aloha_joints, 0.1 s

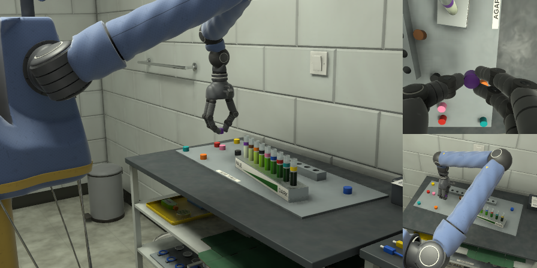R joints 119 24 -118 111 -66 18 4, 705 -62 143, 1 0 -100, -99 16 -1, 13, tips 0 -19 175, 15 17 177, -15 17 177. Torso joints 629. Camera -297 -1522 523, 52 83 -22, 84 -54 -3
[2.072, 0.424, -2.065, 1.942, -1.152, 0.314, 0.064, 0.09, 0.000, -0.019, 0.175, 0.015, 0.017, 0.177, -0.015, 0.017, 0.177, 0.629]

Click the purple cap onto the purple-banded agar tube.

[2.110, 0.487, -2.092, 1.938, -1.174, 0.346, 0.003, 0.00, 0.000, -0.001, 0.167, 0.015, 0.002, 0.172, -0.015, 0.003, 0.172, 0.629]
